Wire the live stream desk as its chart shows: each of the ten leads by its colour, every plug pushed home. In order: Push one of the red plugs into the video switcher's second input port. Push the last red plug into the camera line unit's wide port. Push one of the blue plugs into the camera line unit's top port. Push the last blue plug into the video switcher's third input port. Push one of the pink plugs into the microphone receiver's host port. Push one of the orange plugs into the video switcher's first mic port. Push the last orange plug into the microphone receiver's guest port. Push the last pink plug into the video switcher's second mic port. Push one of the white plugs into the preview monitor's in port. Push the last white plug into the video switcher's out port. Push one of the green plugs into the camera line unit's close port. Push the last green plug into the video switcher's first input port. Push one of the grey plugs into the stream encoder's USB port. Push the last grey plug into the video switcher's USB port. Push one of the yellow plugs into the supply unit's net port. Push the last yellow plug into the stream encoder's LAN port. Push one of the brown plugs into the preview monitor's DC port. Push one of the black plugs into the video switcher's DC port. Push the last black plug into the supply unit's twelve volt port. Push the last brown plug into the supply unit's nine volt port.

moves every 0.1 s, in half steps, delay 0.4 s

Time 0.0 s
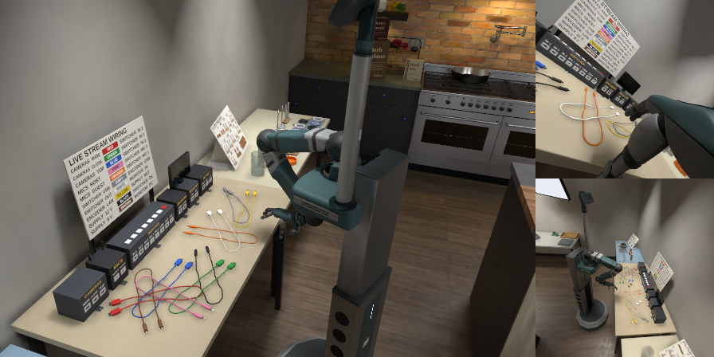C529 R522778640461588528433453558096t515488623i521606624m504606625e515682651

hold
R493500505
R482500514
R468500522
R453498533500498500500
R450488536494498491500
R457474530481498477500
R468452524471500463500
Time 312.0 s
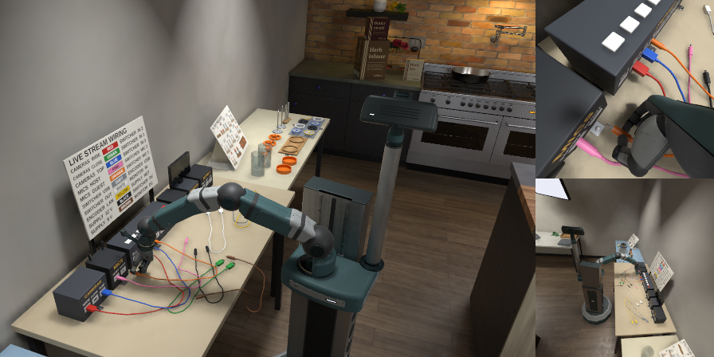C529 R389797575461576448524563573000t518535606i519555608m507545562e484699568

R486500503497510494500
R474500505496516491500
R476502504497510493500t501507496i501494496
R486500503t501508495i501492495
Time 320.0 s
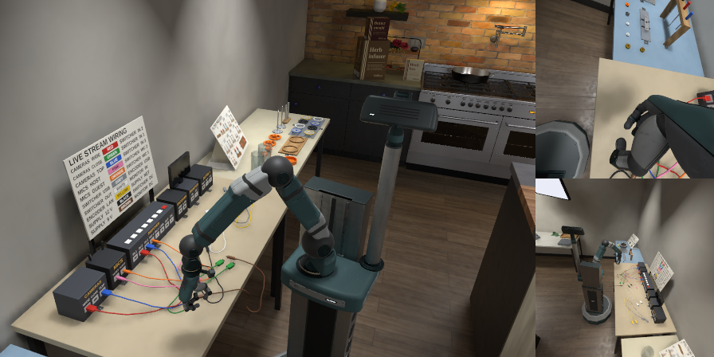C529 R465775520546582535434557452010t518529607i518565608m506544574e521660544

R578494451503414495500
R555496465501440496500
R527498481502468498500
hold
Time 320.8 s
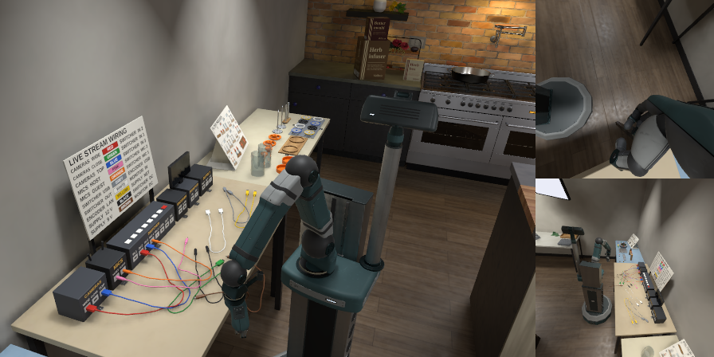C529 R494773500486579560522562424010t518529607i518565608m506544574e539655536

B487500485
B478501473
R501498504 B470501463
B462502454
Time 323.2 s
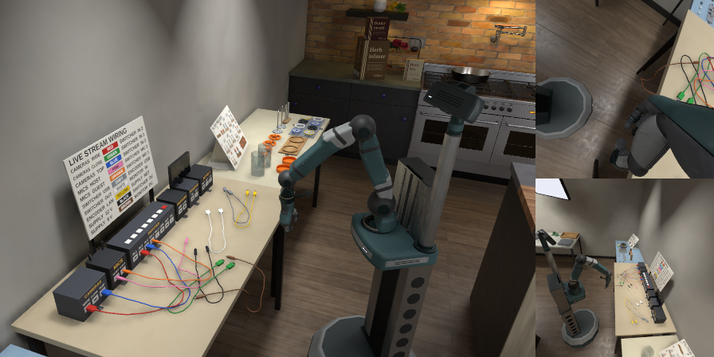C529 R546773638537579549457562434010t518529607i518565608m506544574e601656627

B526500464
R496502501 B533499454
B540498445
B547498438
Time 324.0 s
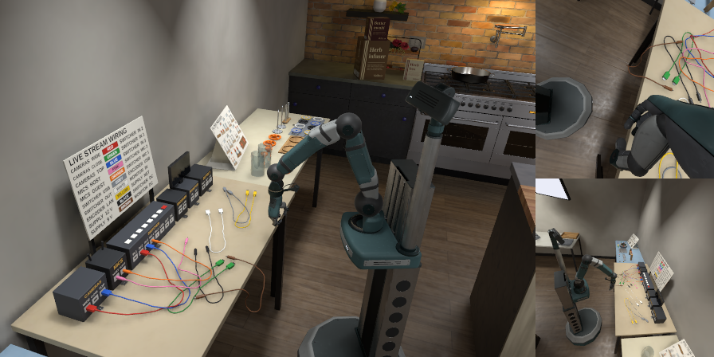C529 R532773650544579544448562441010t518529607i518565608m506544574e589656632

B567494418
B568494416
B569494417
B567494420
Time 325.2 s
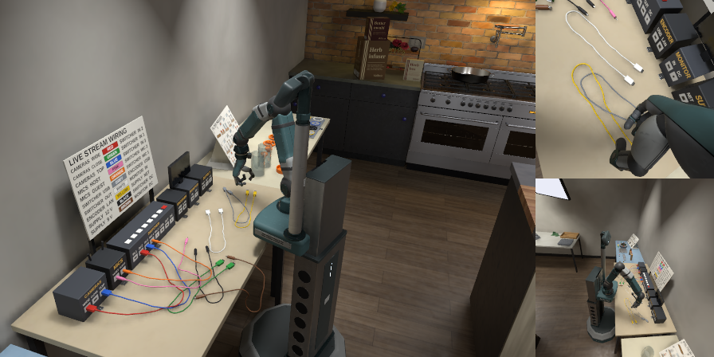C529 R492773730561579506422562488010t518529607i518565608m506544574e525656679

B519498481
B510499491
hold
hold
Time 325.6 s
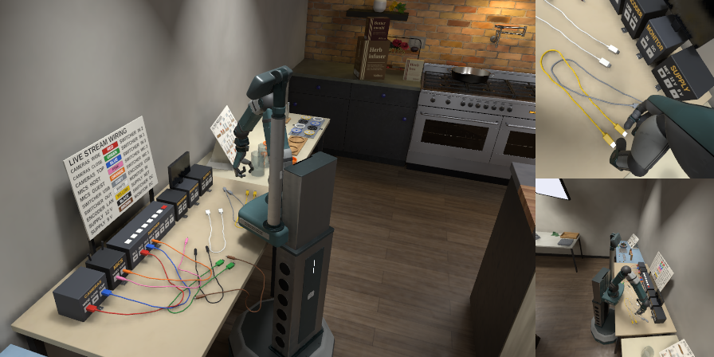C529 R491773749562579497421562499010t518529607i518565608m506544574e516656695

hold
R498500500
hold
hold
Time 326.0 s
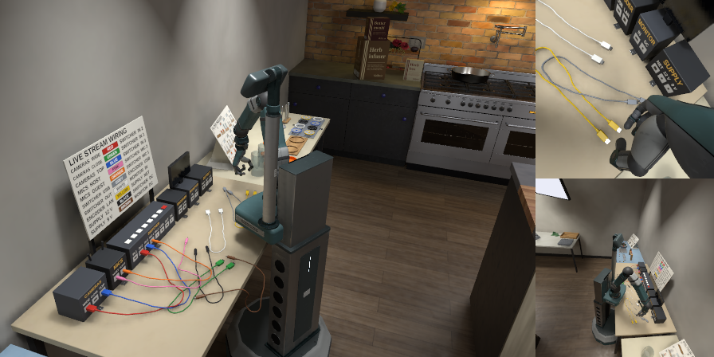C529 R491773752562579496421562500010t518529607i518565608m506544574e513656700

hold
hold
hold
R480502481498482498500t500497500i500502500 B500500500
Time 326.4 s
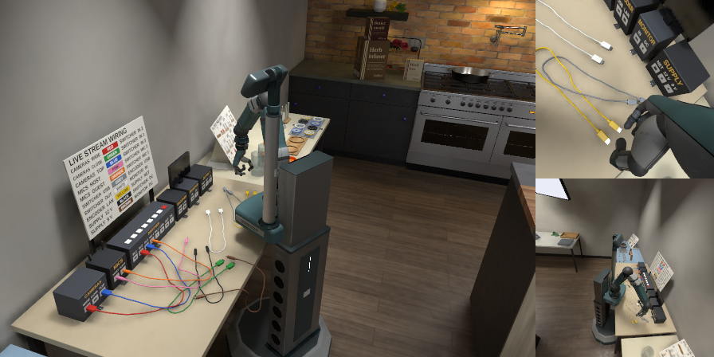C529 R491773752562579496421562501010t518529607i518565608m506544574e513656700

R458506459493460497500
R433512433489436494500
R417514416484418493500
R411514405482408491500
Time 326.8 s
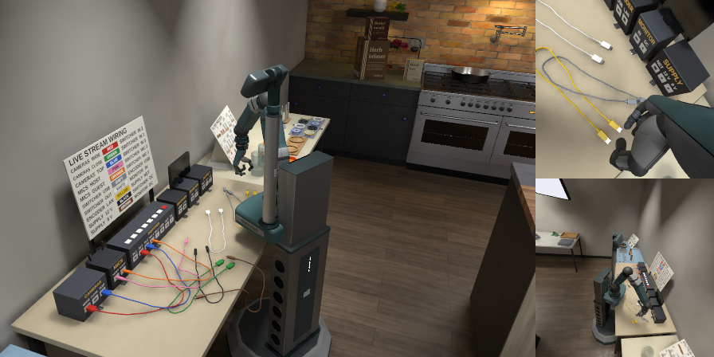C529 R490773752562579496421562499010t518529607i518565608m506544574e513656700

R416516400482404491500
R422516399480404490500
R428514397480406490500
R432514399480408490500
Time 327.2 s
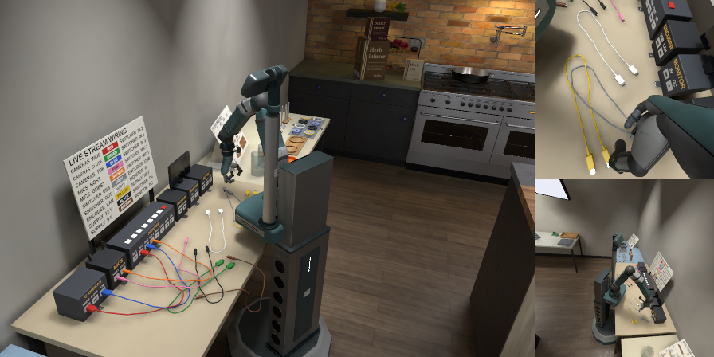C529 R475775737560577521436563456014t518527607i518567608m506544574e506656697

R438514398479410488500
R442514395479410486500
R446514394479414486500
R450514393479416484500
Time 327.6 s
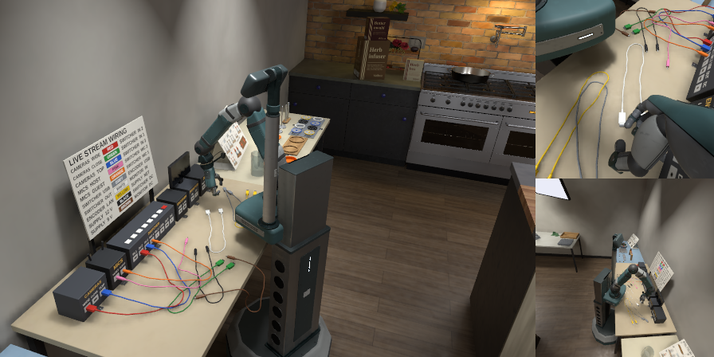C529 R456778715541578547488556418014t518526607i518567608m506544574e494659690

R451512391476418482500
R455512388476420482500
R458514386478424480500
R462514383478426478500
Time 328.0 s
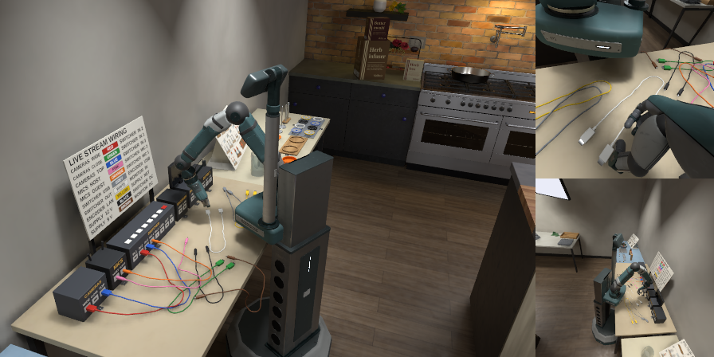C529 R442781690515583554548541422014t518526607i518567608m506544574e482664679

R466514382477430476500
R473516389479436477500
R480522402482446479500
R486524435487464486500
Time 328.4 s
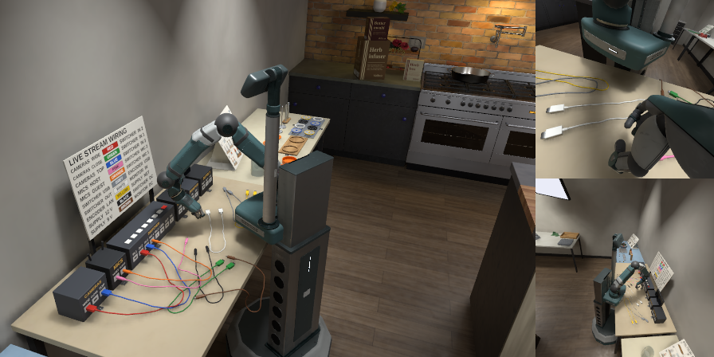C529 R432784664499590544589521459014t518526607i518567608m506544574e472672664

R492524469493482493500
R497514493
hold
hold
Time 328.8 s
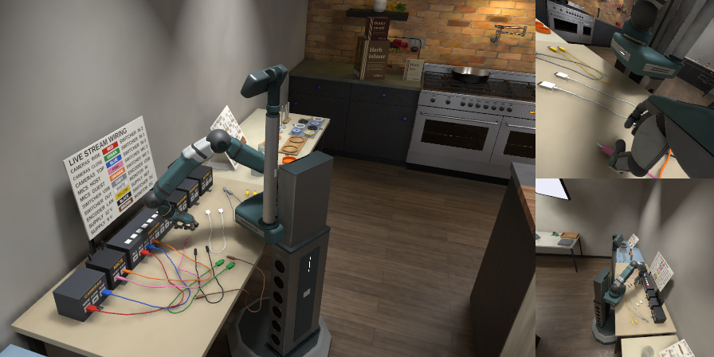C529 R427788640499595530600501500014t518526607i518567608m506544574e465683649

hold
hold
hold
R500524508502502500500
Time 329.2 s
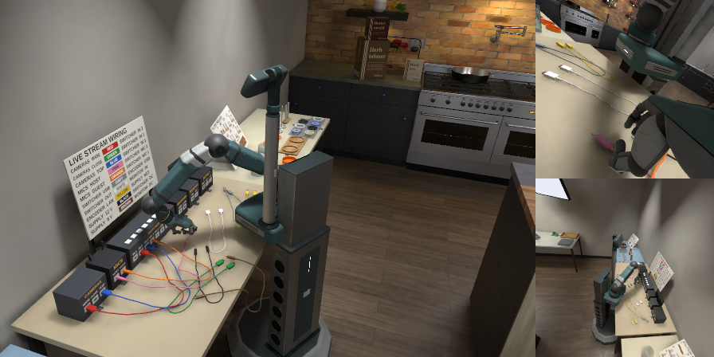C529 R426791638499596528600500505014t518526607i518567608m506544574e463687646

R501548516502506500500
R500564520502508500500
R502564520502508502500
R503548514
R501528508500502500500
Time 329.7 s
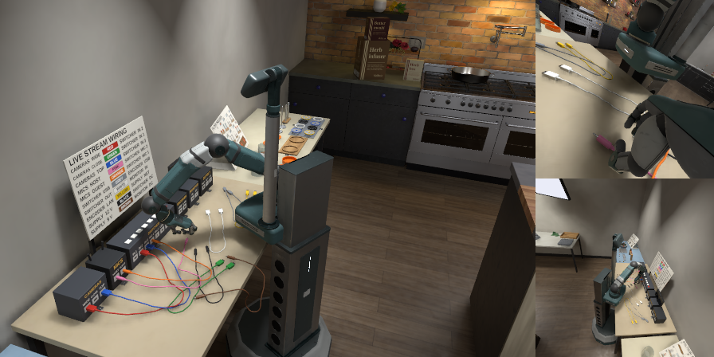C529 R426792639499596528600500504014t518526607i518567608m506544574e462688646

hold
R500502500
hold
Rt499500500
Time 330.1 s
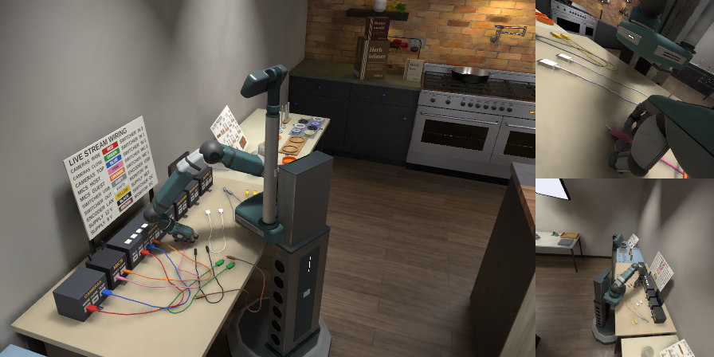C529 R426805643500596530600500499014t518526607i518567608m506544574e458694647

Rt499505500i500495500
Rt500505500
Ri500495500
Ri501495500
Ri501495500
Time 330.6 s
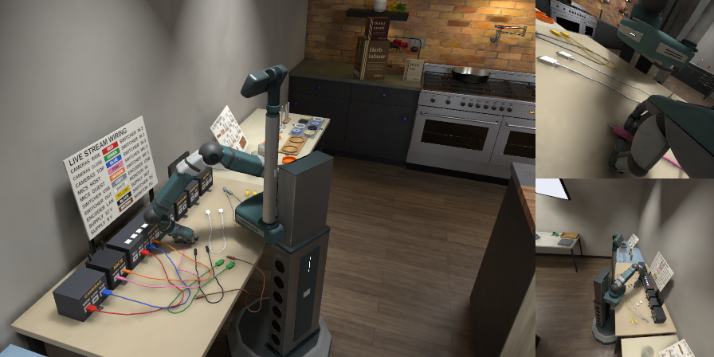C529 R426806643501596530600500499014t518527606i518567608m506544574e457695647

Rt500502500i501495500
Rt500503500i501495500
Rt500503500i500495500
Rt500501500i500499500
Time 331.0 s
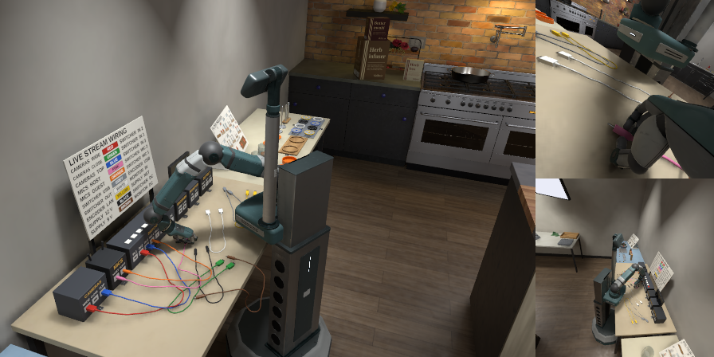C529 R426806643501596530600500499006t518531606i518561608m506544574e457695647

Rt500504498i500495497m500500499
Rt501510494i502490493m500500497
Rt502514492i503486491
Ri503487492m500500497
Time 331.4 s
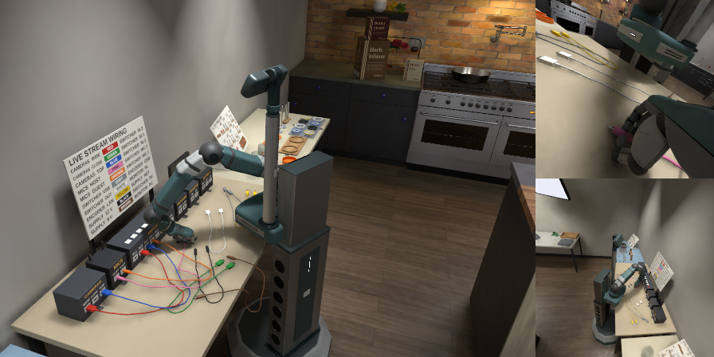C529 R426806643501596530600500499002t518533607i519557609m506544574e457695647

Rt501512494i502488493m500500497
Rt501508497i502492496m500500497
Rt500505498i501494497m500500497
Rm500500497
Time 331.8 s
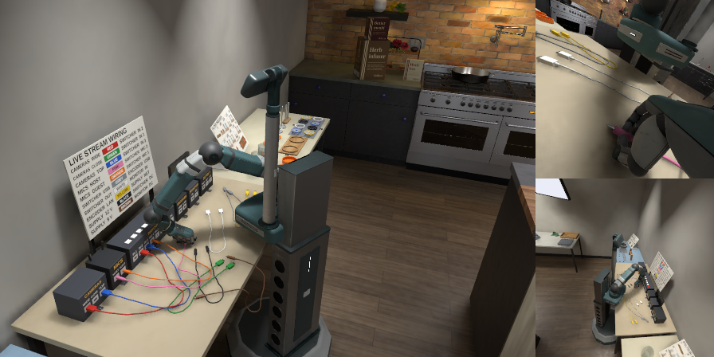C529 R426806643501596530600500499000t518535605i519555607m506544572e457695647

Rt500506497m500500497
Rm500500497
R500488500
R500472500t501506497m500500497
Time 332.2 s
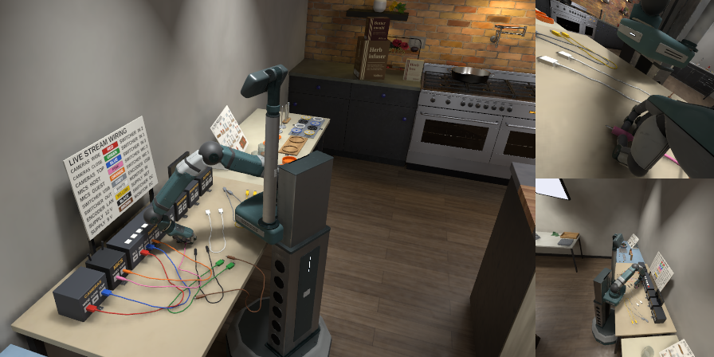C529 R426806643501596530600500499000t518535606i520556608m506544568e457695647

R500454500503504504500
R500446500507510507500
R499454496521528514500
R499468494533546522500t501507497i501493497m500501499
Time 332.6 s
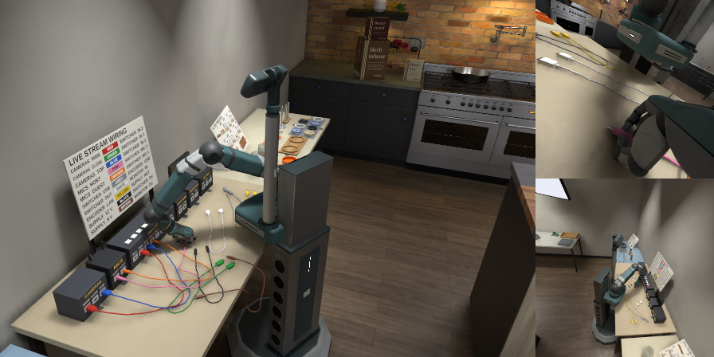C529 R426805643501596530600500499000t517535606i519556608m506544565e457695647

R497476493538558530500t501509496i501491496
R495482493538566531500t501510495i502490494
R493484493539572533500t502511494i503489493
R491484494536576532500t502513493i503488492
